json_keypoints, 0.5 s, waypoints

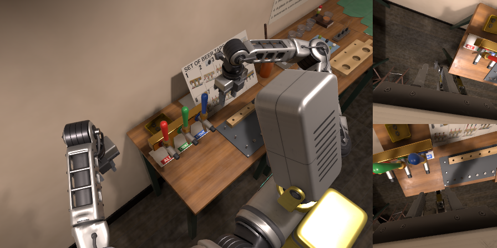R 401 -167 339, 0 0 -100, -6 -100 0, 50. L 460 315 353, 0 0 -100, 0 -100 0, 34. Base. Camera 60 348 1052, 42 -38 -82, -70 -72 -3
{"right": {"points": [400.9, -166.6, 458.8, 403.5, -132.1, 338.8, 399.4, -201.8, 338.9]}, "left": {"points": [460.5, 314.6, 472.9, 460.3, 287.8, 352.9, 460.2, 341.4, 352.9]}, "base": [0.0, 0.0, 0.000]}

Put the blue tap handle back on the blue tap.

{"right": {"points": [377.1, -172.9, 458.6, 379.1, -138.3, 338.6, 374.9, -208.0, 338.7]}, "left": {"points": [460.6, 314.5, 472.8, 460.4, 287.7, 352.8, 460.3, 341.4, 352.8]}}
